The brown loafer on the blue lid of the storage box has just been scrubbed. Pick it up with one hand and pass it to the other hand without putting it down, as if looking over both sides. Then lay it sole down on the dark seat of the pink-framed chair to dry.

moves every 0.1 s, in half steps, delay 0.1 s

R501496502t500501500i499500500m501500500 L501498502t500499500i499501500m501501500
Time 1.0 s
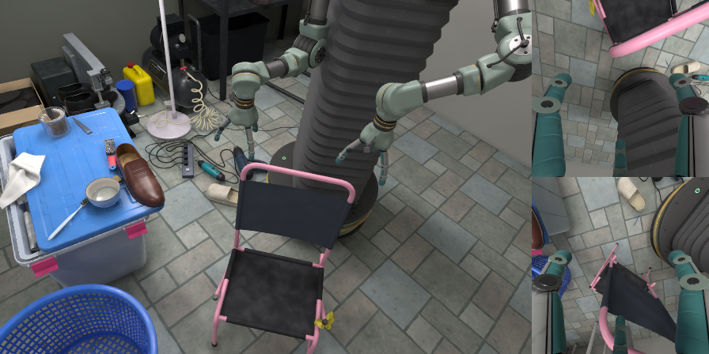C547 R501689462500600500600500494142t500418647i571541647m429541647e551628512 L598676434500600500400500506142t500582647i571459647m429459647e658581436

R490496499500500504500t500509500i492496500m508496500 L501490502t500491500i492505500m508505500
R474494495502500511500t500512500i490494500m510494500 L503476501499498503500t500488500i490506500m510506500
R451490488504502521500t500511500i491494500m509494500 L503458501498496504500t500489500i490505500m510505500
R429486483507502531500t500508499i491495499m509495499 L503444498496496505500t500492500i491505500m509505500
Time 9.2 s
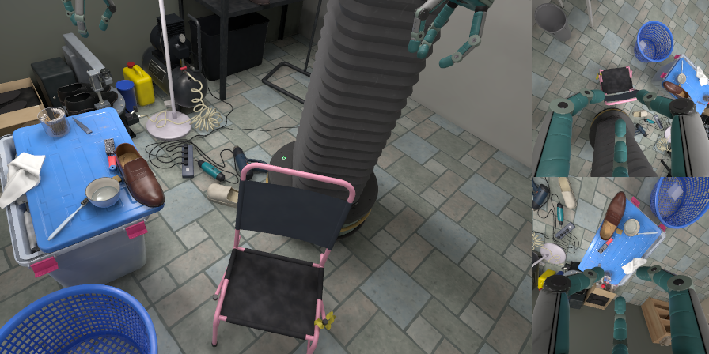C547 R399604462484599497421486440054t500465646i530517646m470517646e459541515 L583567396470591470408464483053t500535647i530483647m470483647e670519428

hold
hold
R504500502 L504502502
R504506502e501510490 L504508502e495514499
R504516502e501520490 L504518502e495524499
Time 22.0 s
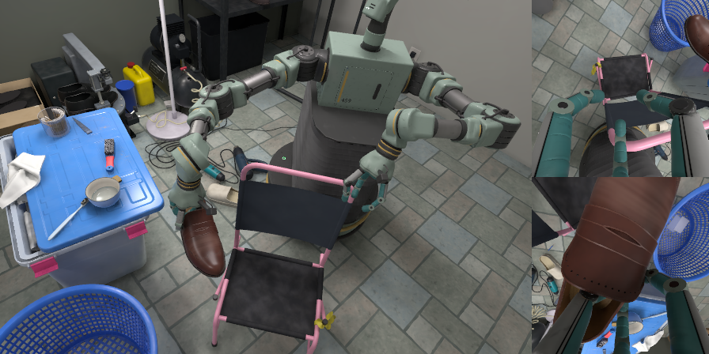C547 R468704390489599498407489465029t500504640i525519648m476519647e481652463 L583676396470591470408464483053t500535647i530483647m470483647e670627427

R637488456500512496500
R640490464500510496500
R641490470498510497500
R643490477498510497500
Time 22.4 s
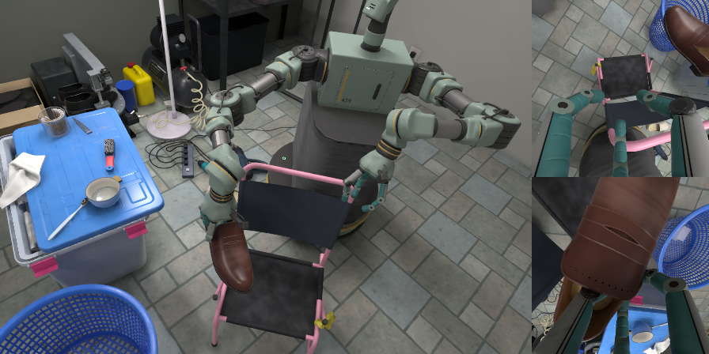C547 R490703382490600498405490471028t500503640i525519648m476519647e489651455 L583676396470591470408464483053t500535647i530483647m470483647e670627427

R644492478497510495500
R642492479500510496500
R642492479500510496500
R642492479500510496500
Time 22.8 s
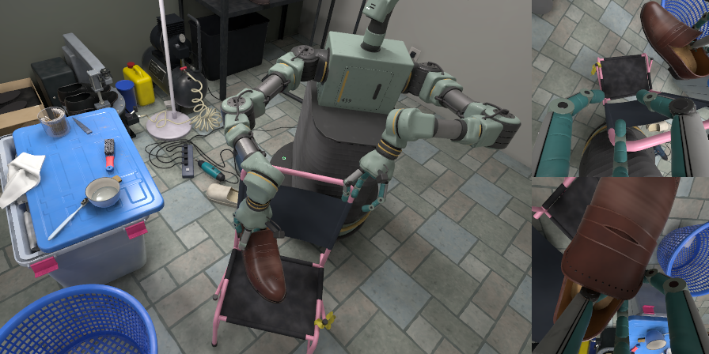C547 R517703377492600499403492477028t500504640i525519648m476519647e501650446 L583676396470591470408464483053t500535647i530483647m470483647e670627427

R645492480497510495500
R643492481497510495500
R636492481498510497500
R625492483498510497500
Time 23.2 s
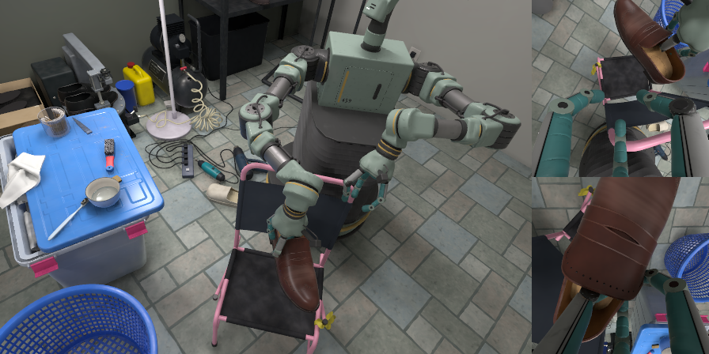C547 R537703374494600498402494483028t500504640i525519648m476519647e511649440 L583676396470591470408464483053t500535647i530483647m470483647e670627427

R606492485498508497500
R583492490498506497500
R555492495
R529494498499502498500
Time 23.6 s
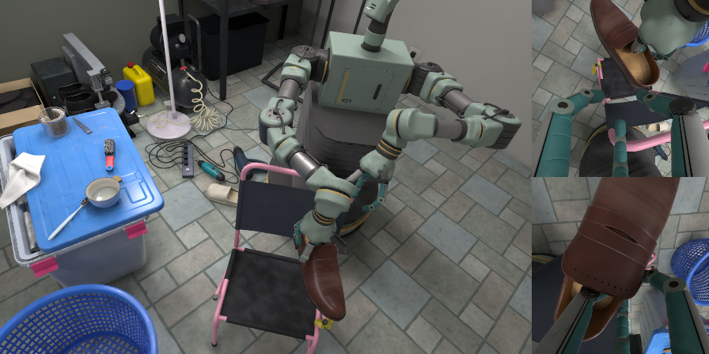C547 R555703371495600498401495487027t500503640i525519648m476519647e526648435 L583676396470591470408464483053t500535647i530483647m470483647e670627427

R513494502
hold
hold
hold
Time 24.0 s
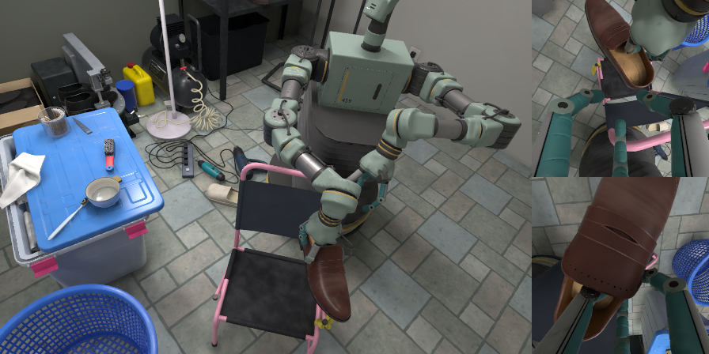C547 R557703370495600498401495488027t500503641i525519648m476519647e527648434 L583676396470590470408464483053t500535647i530483647m470483647e670627427

hold
R499494503
hold
hold
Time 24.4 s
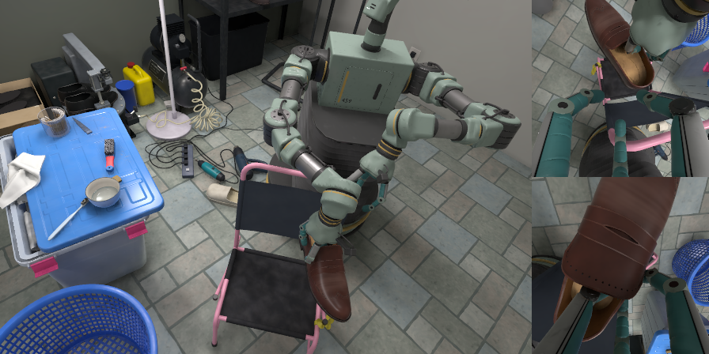C547 R557703370495600498401495488028t500504641i525519648m476519647e527648434 L583676396470590470408464483053t500535647i530483647m470483647e670627427

R499494503 L498512497499500503500
L491528489
L486550481499500505500
L479568473498500508500
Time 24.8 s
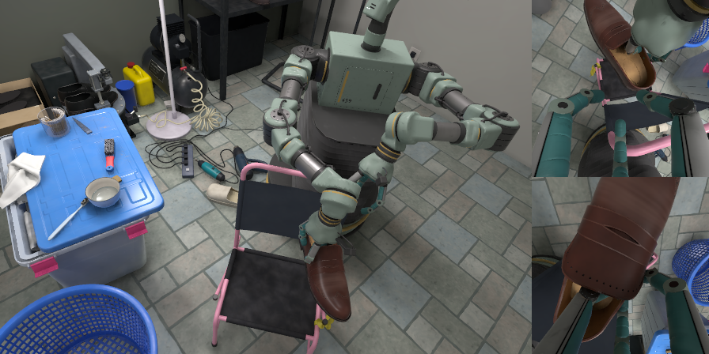C547 R556703370495600498401495488028t500504640i525519648m476519647e527648434 L582680395469590470409463483053t500535647i530483647m470483647e669631427

L475582466496500512500
L472590461496502512500
L471586459496502512500
L472576461
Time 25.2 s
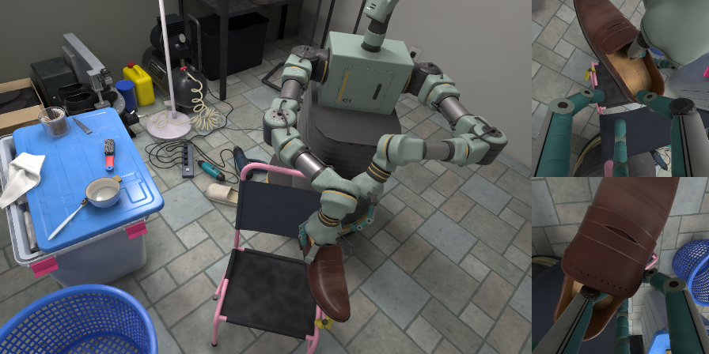C547 R556703370495600498401495488027t500503641i525519648m476519647e527648434 L578693389464588469411458484053t500535647i530483647m470483647e668640425

L474560464
L477546470
L480534475
L485528479
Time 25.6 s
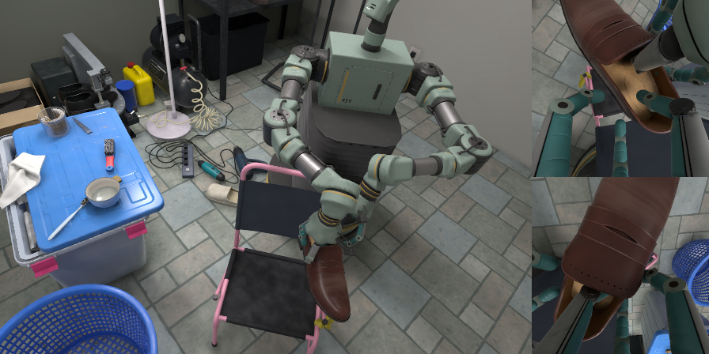C547 R556703370495600498401495488027t500503641i525519648m476519647e527648434 L573704382461587468412455485053t500535647i530483647m470483647e662650425

hold
L497508495
L500500500
hold
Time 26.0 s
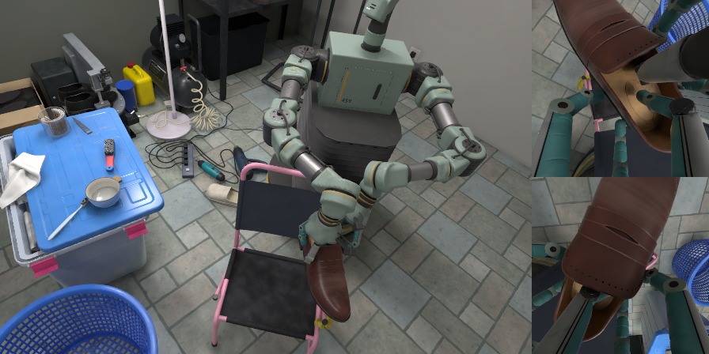C547 R556703370495600498401495488028t500504641i525519648m476519647e527648434 L572706381461587468412455485053t500535647i530483647m470483647e660652425

hold
L501496502
hold
L500496500
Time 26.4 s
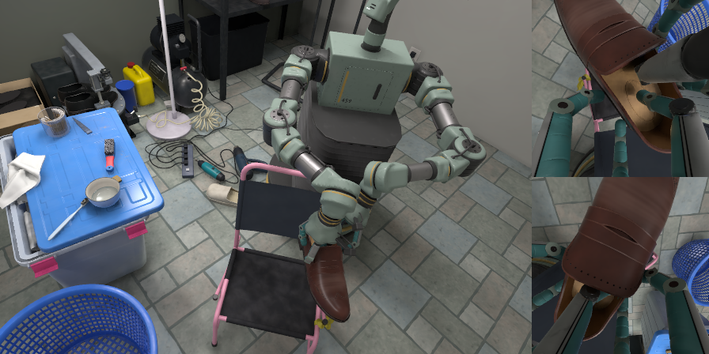C547 R556703370495600498401495488027t500503641i525518648m476519647e527648434 L572706381461586468412455485053t500535647i530483647m470483647e660652425

L498494501
L498494501
hold
hold
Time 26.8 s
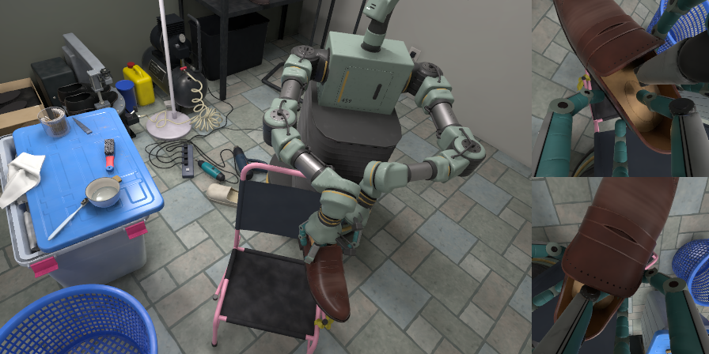C547 R556703370495600498401495488027t500503641i525518648m476519647e527648434 L571706380461586468412455485053t500535647i530483647m470483647e660652425

hold
Lt500490503i496502500m504502500
Lt500483498
Lt500474490i497502500m500501500
Lt500473485m504503499
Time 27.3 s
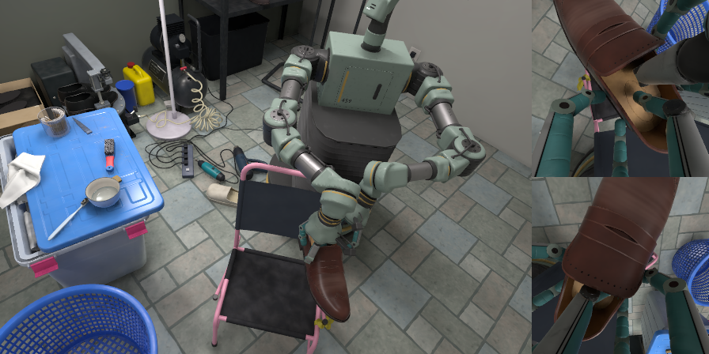C547 R556703370495600498401495488028t500504641i525519648m476519647e527648434 L571706381461587468412455485041t500522647i527484647m472483647e660652425

Lt500478487m505505499
Lt500482489m507506498
Lt500483490m508510498
Li499503499m509514496
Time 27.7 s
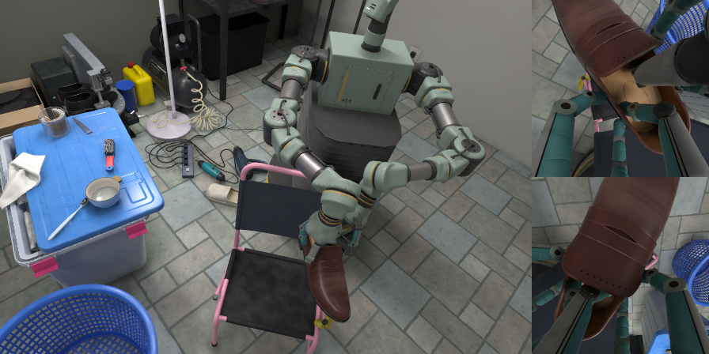C547 R557703370495600498401495488027t500503641i525519648m476519647e527648434 L571706381462587468412455485030t500505639i526483647m472481647e660652425

Li499506499m509517496
Lt500486489i499509498m509520494
Li499511498
L503494501i498512497m509520494
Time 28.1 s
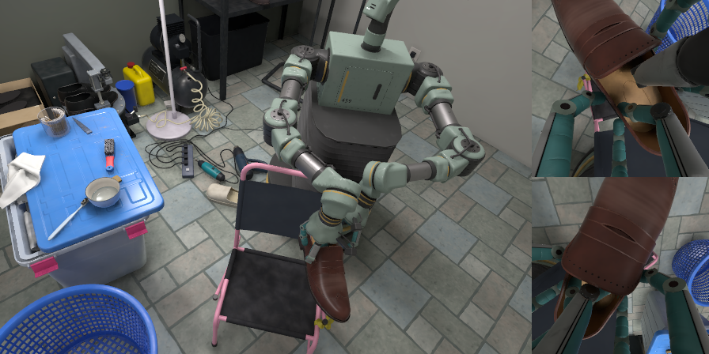C547 R557702370495600498401495487026t500502641i525518648m476518647e527647434 L571707381462587468412456485029t500503639i526483647m472482648e659652425

hold
hold
Rt500477511i514508501m487507501
Rt500482508i516509502m485509502
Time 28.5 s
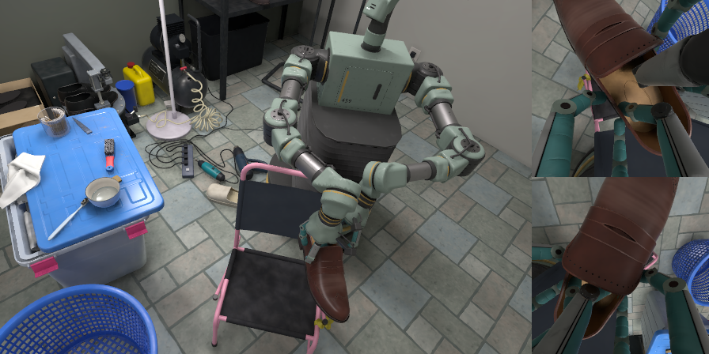C547 R557702370495600498401495488026t500502642i525518648m476518647e527647434 L571707380462587468412456485029t500504639i526484646m472482648e659652425

Rt500489502i517508502m483508502
R500500504500500500500t500488501i513506499m485506500 Li501501501m502496500
Rt500488501i509504498m487504499 Li503502501m503491500
Rt500488500i505502498m490503497 Li504504502m504489500
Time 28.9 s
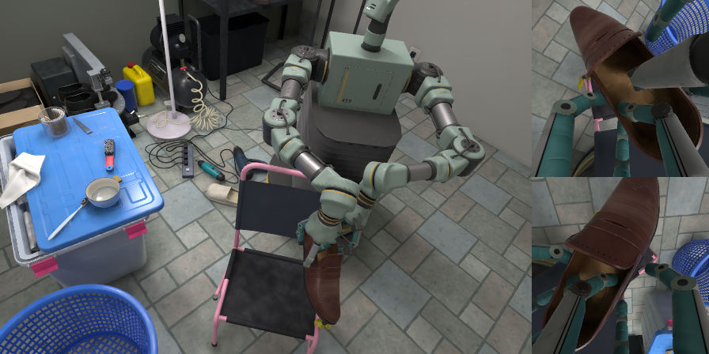C547 R556702370495600498401495488058t500486647i542526649m460526649e527647434 L571707380462587469412456484026t500503639i525483646m473488646e659652425

Rt500488499m495502498 Li504510500m504496499
Rt500488499i501499499m500500499 Li501515498m504507499
Rt500492499m502499500 Lt500491492i497514496m505518498
Lt500496496i496500499m503517499
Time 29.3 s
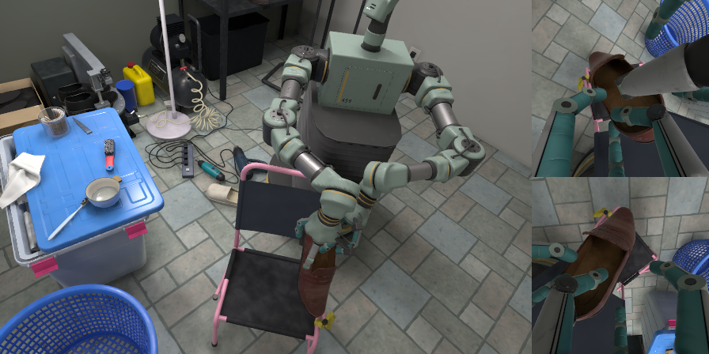C547 R556703371495600498401495488080t500467648i546528647m451529647e527648434 L571706380461587468412455485033t500490629i530491647m476479646e660652425

R501498502t500500499 Li497493500m498507500
Li499492501m497498501
Lm497495501
hold
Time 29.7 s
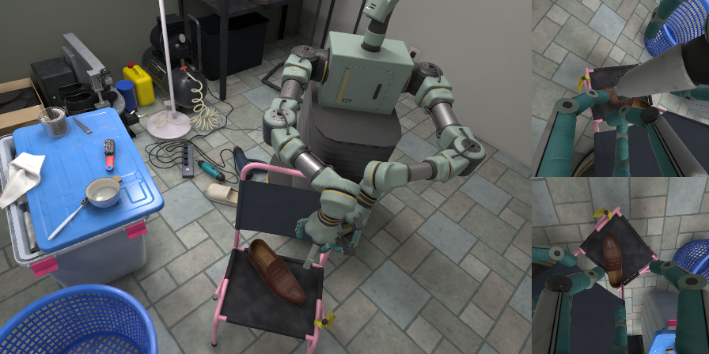C547 R556703370495600498401495488080t500466647i547527647m453528647e527648434 L571706380461586468412455485029t500487627i526487646m476489646e660652425

Li500499500
R490496503t500505500i493496500m507496500 Lt500535519i495502500m504501500
R471494506i490494500m510494500 Lt500544520i503498500m497498500
R442494509t500505500i490494500m510494500 Lt500535513i505497500m495497500
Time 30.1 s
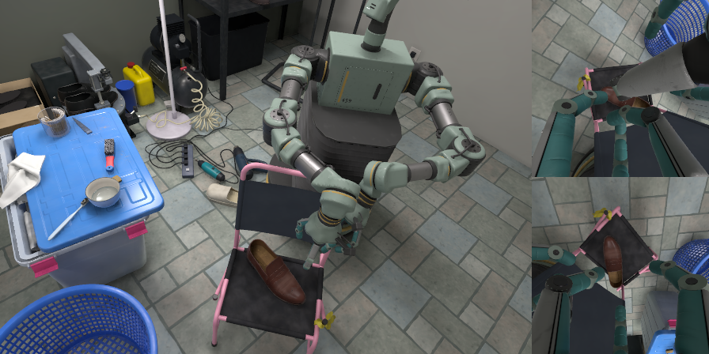C547 R556703371495600498401495488073t500468647i544525647m456526647e526648435 L571706380461586468412455485024t500505639i524486646m476486647e660652425

R417498513499498498500t500503500i490494500m510494500 Lt500520504
R395510517494492494500i489494500m510494500 L505488501t500510502
R384530521487486487500i489494500m510494500 L513476502t500505500
R382548525481480481500t500501500i496498500m504497500 L523456503501498502500
